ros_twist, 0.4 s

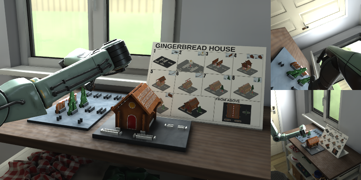R 593 -64 141, 59 34 -73, 10 87 49, 32, tips 21 20 135, 22 89 132, 8 53 90, -13 49 80. Base. Camera -195 -501 351, 93 27 -26, 28 -96 2

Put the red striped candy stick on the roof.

twist: {linear: {x: 0.186, y: 0.152, z: -0.027}, angular: {x: -0.44, y: 0.49, z: 0.22}}
gripper: {position: 0.013}
thumb: {thumb_x: 0.002, thumb_y: 0.028, thumb_z: -0.004}
index: {index_x: 0.003, index_y: -0.022, index_z: 0.001}
middle: {middle_x: 0.000, middle_y: 0.000, middle_z: 0.000}
ring: {ring_x: 0.000, ring_y: 0.000, ring_z: 0.000}
cmd_vel: {linear: {x: 0.000, y: 0.000}, angular: {z: 0.000}}
